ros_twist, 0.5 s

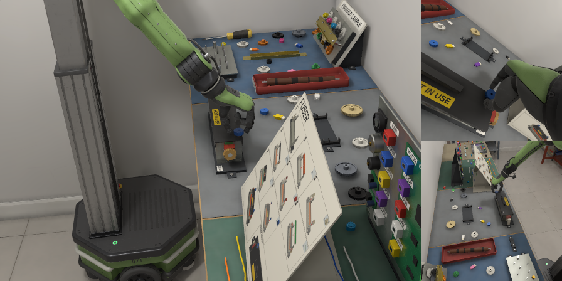R 362 -596 98, 0 1 -100, 100 -5 0, 17, tips 15 24 123, 15 67 125, 7 45 70, -10 41 62. Base. Camera 176 -1815 843, 8 84 -53, 99 -13 -6

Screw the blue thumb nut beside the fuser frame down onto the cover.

twist: {linear: {x: 0.000, y: 0.000, z: 0.000}, angular: {x: 0.00, y: 0.00, z: 0.00}}
gripper: {position: 0.008}
thumb: {thumb_x: 0.000, thumb_y: 0.011, thumb_z: 0.001}
index: {index_x: 0.000, index_y: -0.012, index_z: 0.002}
middle: {middle_x: 0.000, middle_y: -0.002, middle_z: 0.009}
ring: {ring_x: 0.000, ring_y: -0.002, ring_z: 0.009}
cmd_vel: {linear: {x: 0.000, y: 0.000}, angular: {z: 0.000}}
